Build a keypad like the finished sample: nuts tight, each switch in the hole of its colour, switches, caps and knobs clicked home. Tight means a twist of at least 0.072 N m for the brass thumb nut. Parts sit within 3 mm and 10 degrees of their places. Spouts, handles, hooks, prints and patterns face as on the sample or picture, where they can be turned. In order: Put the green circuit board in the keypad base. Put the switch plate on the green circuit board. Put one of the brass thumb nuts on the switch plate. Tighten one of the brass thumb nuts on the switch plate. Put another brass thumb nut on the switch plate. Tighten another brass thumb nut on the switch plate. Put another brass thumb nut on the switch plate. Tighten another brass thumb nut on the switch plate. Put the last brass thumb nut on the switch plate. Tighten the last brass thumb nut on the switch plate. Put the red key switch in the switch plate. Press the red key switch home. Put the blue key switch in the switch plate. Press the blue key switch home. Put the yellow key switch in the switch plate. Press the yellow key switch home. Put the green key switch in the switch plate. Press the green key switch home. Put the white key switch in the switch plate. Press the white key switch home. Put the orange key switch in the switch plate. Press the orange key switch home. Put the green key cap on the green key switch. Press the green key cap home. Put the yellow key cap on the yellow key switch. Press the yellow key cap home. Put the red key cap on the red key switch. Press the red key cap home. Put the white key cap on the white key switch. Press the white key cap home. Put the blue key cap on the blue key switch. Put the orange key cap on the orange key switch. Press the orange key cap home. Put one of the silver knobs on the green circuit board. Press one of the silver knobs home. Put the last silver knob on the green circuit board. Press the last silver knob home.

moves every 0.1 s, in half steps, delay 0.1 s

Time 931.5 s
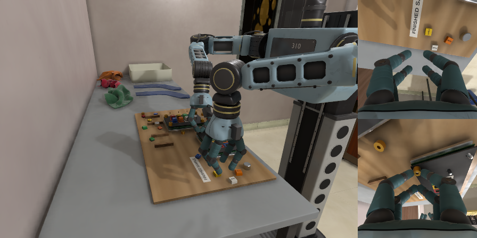C523 R520584426489593465596500472010t518486631i519513631m481506630r481494630e526516520 L527577360500600500591500542021t519519631i519481631m481481631r481519631e594507325

R491498509498628502500
R493498509498610502500
R494498506498574500500
Re496500478
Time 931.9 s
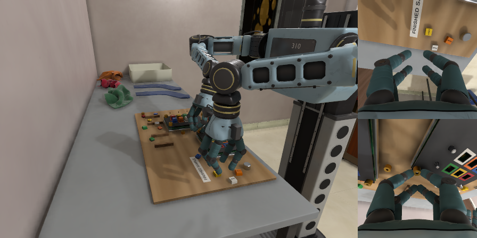C523 R517584427470593478559500420010t518486631i519513631m481506630r481494630e525517514 L527577360500600500591500542021t519519631i519481631m481481631r481519631e594507325

R500498504500514500500
hold
hold
hold
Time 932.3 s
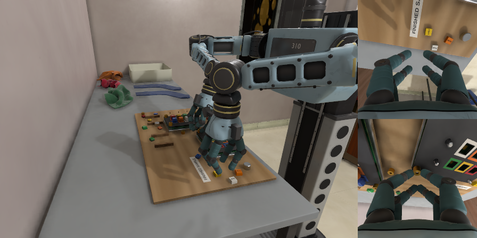C523 R517584428469593480554500416010t518486631i519513631m481506630r481494630e525517513 L527577360500600500591500542021t519519631i519481631m481481631r481519631e594507325

R502498502500498500500t500504499i500493498m500495498r500505498
R502498502500492500500t500501500i500501500m500499500r500499500
R504498500500460500500t500498500i500502500m500502500r500498500
R506498496500424500500t500496500i500504500m500504500r500496500
R510498495500390500500t500493500i500505499m500511500r500490500e509490541
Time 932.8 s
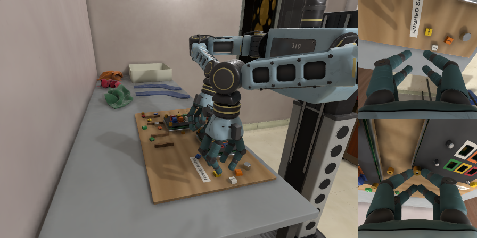C523 R518584427471593477564500423014t518485631i519515632m481507631r481492631e525517515 L527577360500600500591500542021t519519631i519481631m481481631r481519631e594507325

R514498495500370498500t500496500r500490500
R516498497498360498500t500499500m500508500
R516498499498356500500i500501500
R516498501498356500500r500498500
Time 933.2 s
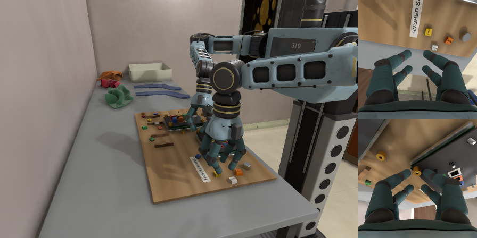C523 R520584426495593465599500484023t518480631i519519631m481517631r481483631e527516520 L527577360500600500591500542021t519519631i519481631m481481631r481519631e594507325

R516498503498354500500m500501500
R517498507498354498500
R515498509498352498500
R513498513498354498500
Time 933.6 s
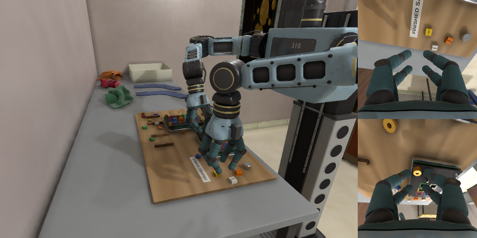C523 R523584427523593472579500562022t518481631i519520631m481518631r481481631e525519515 L527577360500600500591500542021t519519631i519481631m481481631r481519631e594507325

R509498513498354498500
R507498516498354500500
R503498516498354500500e496498418
R501498516500354500500e498490418
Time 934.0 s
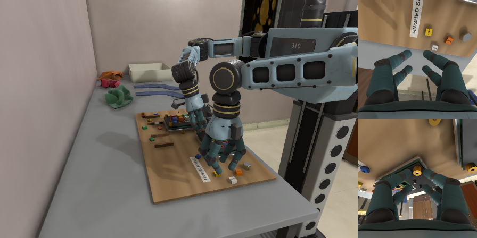C523 R524584430537593497507500600022t518481631i519520631m481519631r481481631e524521503 L527577360500600500591500542021t519519631i519481631m481481631r481519631e594507325

R497498516500356500500e502486424
R493500515500356500500
R491498513500356500500
R491500511500356500500
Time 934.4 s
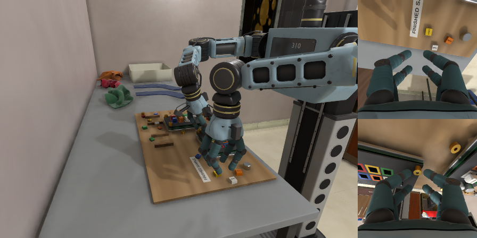C523 R523584433527593525431500572022t518481631i519520631m481519631r481481631e524518492 L527576360500600500591500542021t519519631i519481631m481481631r481519631e594506325

R487498509500354500500
R486498505500354500500
R486500503500356500500
R488500497500356500500
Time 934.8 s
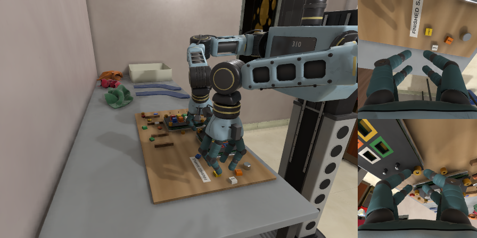C523 R520584434499593536400500497022t518481631i519520631m481519631r481481631e524515489 L527577360500600500591500542021t519519631i519481631m481481631r481519631e594506325

R488500495500358500500
R492500495502370500500
R494500494502388500500
R498500496500426500500
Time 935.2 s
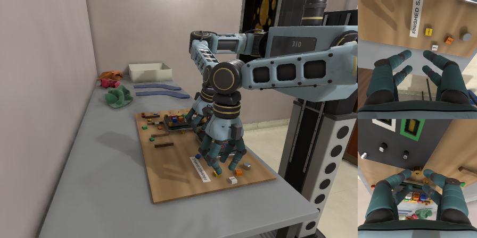C523 R518585433473593525431500427022t518481631i519520631m481519631r481481631e524511492 L527577360500600500591500542021t519519631i519481631m481481631r481519631e594506325

R500498498500460500500
hold
hold
hold
